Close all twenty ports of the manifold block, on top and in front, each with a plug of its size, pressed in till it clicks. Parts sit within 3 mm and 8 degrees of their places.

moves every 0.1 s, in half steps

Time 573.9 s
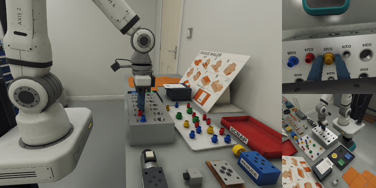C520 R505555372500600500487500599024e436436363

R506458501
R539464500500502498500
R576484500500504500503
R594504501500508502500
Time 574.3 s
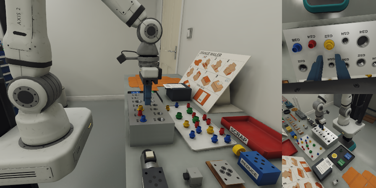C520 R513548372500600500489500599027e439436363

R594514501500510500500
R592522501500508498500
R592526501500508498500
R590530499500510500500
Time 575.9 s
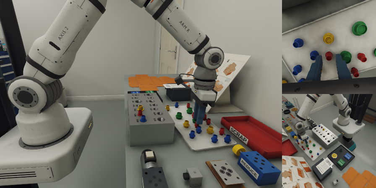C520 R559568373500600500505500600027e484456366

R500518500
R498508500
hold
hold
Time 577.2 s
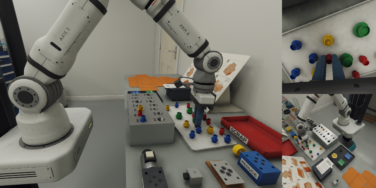C520 R558568373500600500505500600012e484456366

R451436508500494500500
R435438512500494500500
R423444512500492502500
R417450512500492502500
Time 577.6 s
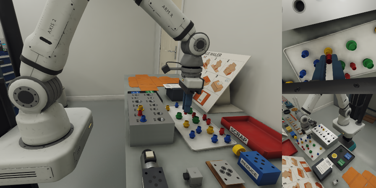C520 R545556375501600500500500600012e469446366

R415456514500492502500
R411462515500492500500
R409468515500492500500
R407474516500492502500
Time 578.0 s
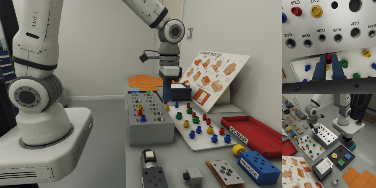C520 R526547378501600500494500600012e449438365

R407482516500494502500
R407492514500494502500
R420500511500494502500
R441506510500496502500
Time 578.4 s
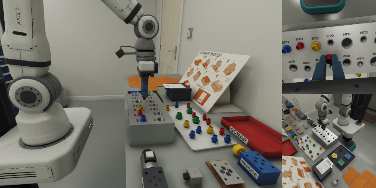C520 R508545380500600500489500599012e432435363

R469506507500498500500
R488502502
hold
hold
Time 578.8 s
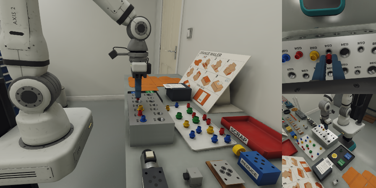C520 R502546381500600500488500599012e428435362

hold
R502518500
R502534498
R502534498
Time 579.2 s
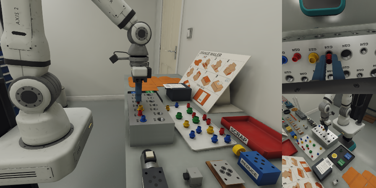C520 R502551381500600500488500599012e431435363

R500526500
R498526500
R500532500
R500528500
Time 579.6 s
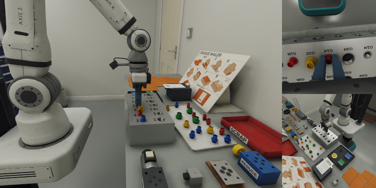C520 R502555381501600500488500599012e435435364

hold
hold
R500508500
R500502500500500502510
hold
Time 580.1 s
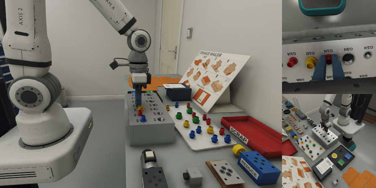C520 R502555381500600500488500599012e435436364

R500500500
hold
hold
hold
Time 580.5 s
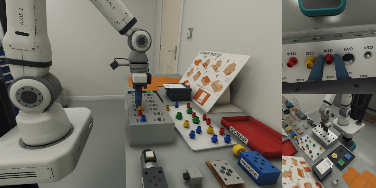C520 R502555381500600500488500599022e435436364

R500496500
R500476500
R506458501500500500512
R540464508
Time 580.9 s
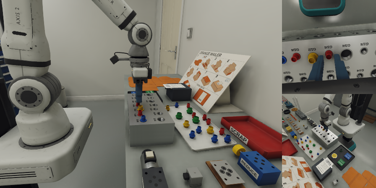C520 R502551381500600500488500599022e432435363

R579484516
R598504520
R596516519
R594526517
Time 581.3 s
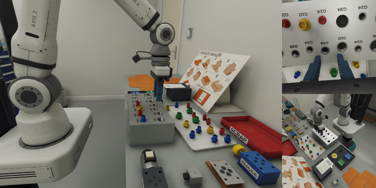C520 R524550386499600500488500599034e448438367

R592534517
R588542518500500498500
R581548518
R564550513
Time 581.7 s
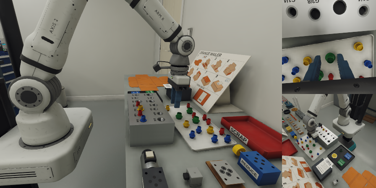C520 R542560390499600500488500599034e468446372

R545544509
R521524504
hold
hold
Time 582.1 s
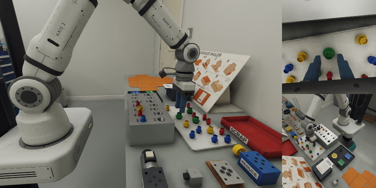C520 R546564391500600500488500599034e475450373

hold
R500518500
R500534500
R498532498
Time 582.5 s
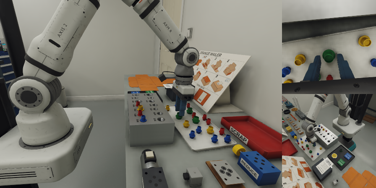C520 R546569391500600500488500599034e477451374

R498520498
hold
hold
R500500500500500500466
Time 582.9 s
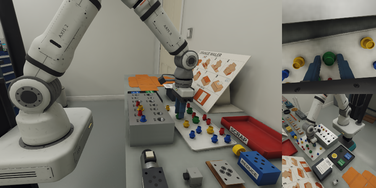C520 R546571391500600500488500599034e478452374

hold
hold
hold
hold
hold
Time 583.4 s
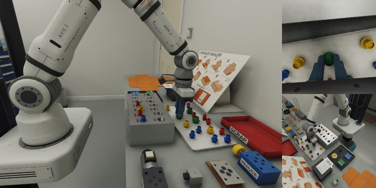C520 R546571391500600500488500599019e478452374

R500494500
R494470501
R484444501
R465426501
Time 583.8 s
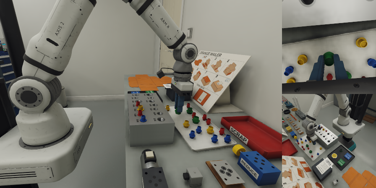C520 R544562391500600500488500599019e474449373

R451422502
R435430503
R423440504
R415456502
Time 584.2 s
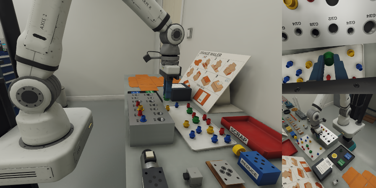C520 R529548391501600500488500599019e456441370

R409470503
R405484504
R405492504
R417500503
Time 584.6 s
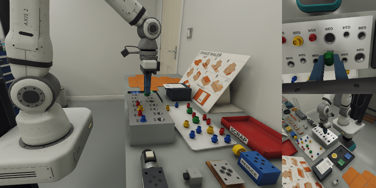C520 R508545391501600500488500599019e438436366

R437504503
R467504501
R490502500
hold
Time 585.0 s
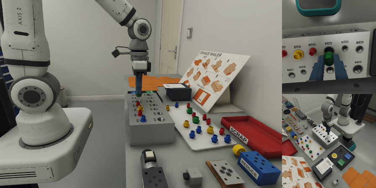C520 R502546392500600500488500599019e431435364

hold
R500518500
R500534500
R500534500
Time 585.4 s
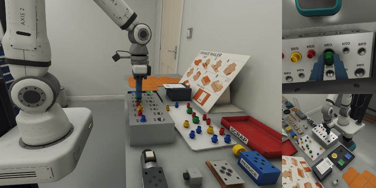C520 R502551392500600500488500599019e434435365

R498526500
R498526500
R500532500
R500528500
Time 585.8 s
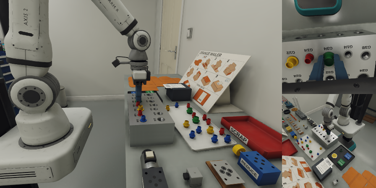C520 R502555392500600500488500599019e437436366

hold
hold
R500508500
R500502500500500500510
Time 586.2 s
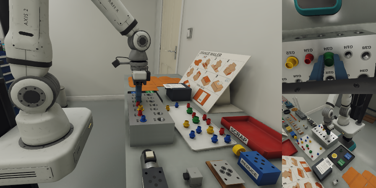C520 R502555392500600500488500599019e437436366

hold
hold
hold
R500498502
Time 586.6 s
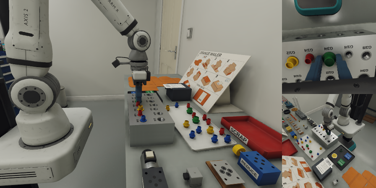C520 R502555391500600500488500599029e437436366

R500478502
R506458501
R543464499
R584482499
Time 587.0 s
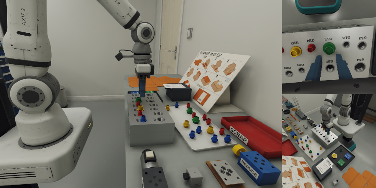C520 R508548392501600500488500599029e436436366

R604504498
R604514498
R602522499500500500500
R602526499
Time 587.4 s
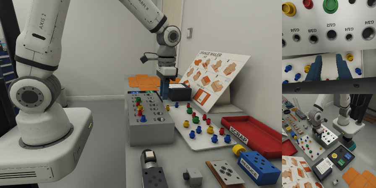C520 R531552392499600500488500599029e455441370

R602530497
R600532497
R600534497
R594536499
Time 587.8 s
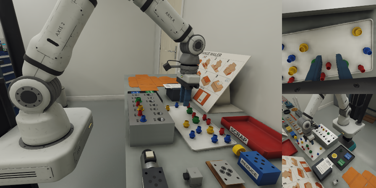C520 R553558392499600500488500599029e475450373

R578538500
R555536501
R529522500
hold
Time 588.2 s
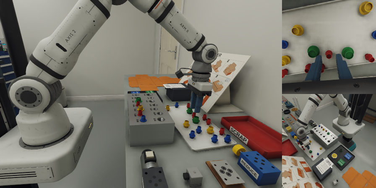C520 R563565392499600500488500599029e486458375

hold
hold
R500516500
R500530500
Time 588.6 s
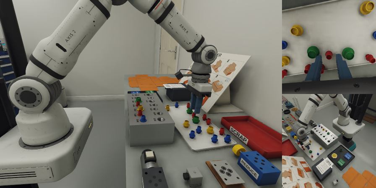C520 R563566392500600500488500599029e486459375

R500530500
R498520500
hold
hold
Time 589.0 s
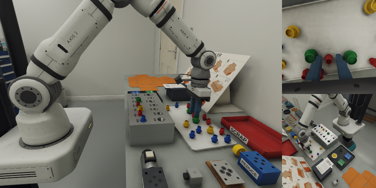C520 R563570392500600500488500599029e488460375

R500500500500500500471
hold
hold
hold
hold
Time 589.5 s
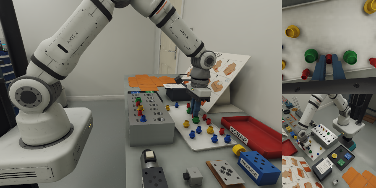C520 R563570392500600500488500599012e488460375

hold
R496496501
R480478502
R458456507
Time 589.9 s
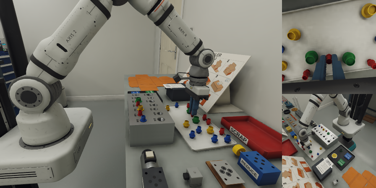C520 R560567392500600500488500599012e486459375

R437444511
R421444515
R413446514
R409450515
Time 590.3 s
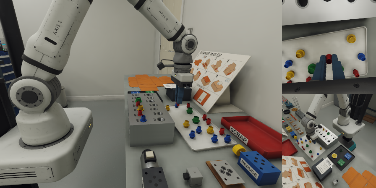C520 R542556395501600500488500599012e470448374

R407454516
R408460517
R405464516
R403470516
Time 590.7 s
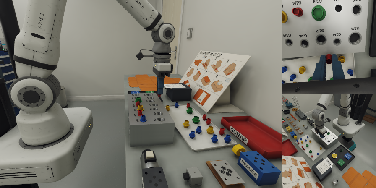C520 R522547398501600500488500599012e452439371

R399478517
R402488519
R417496515
R437504511
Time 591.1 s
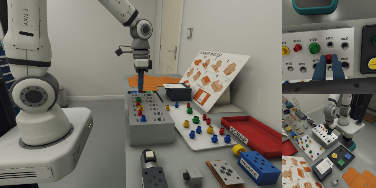C520 R504545401501600500488500599012e435436367

R464506505
R488502502
hold
hold
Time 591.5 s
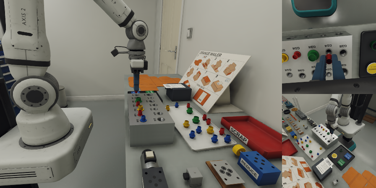C520 R499546402500600500488500599012e432435366

R502518500
R502534500
R502534500
R500526500
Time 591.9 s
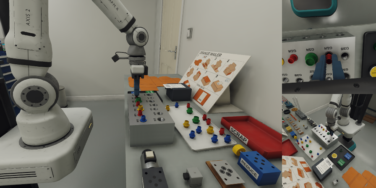C520 R500552402500600500488500599012e436436368

R498528498
R498532498
R498526498
R498520500
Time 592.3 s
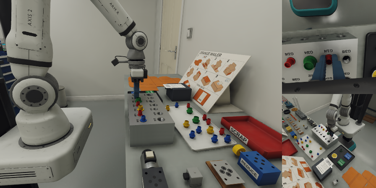C520 R500555402501600500488500599012e438436369

hold
hold
R500508500
R500502500498500500510
hold
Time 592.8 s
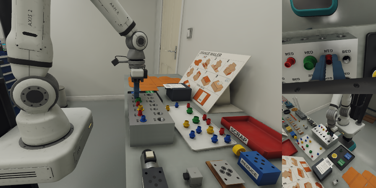C520 R500555402500600500488500599012e438436369

hold
hold
R500494500
R500474500
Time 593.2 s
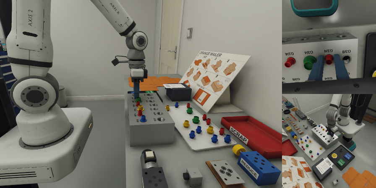C520 R499555402500600499488501599022e438436369

R507458503500500500505
R537468511
R570488522
R588506528
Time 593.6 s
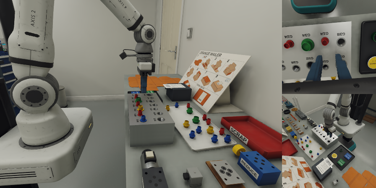C520 R510549405500600499488501599027e441437370

R590512528
R588518528
R588522528
R585526527
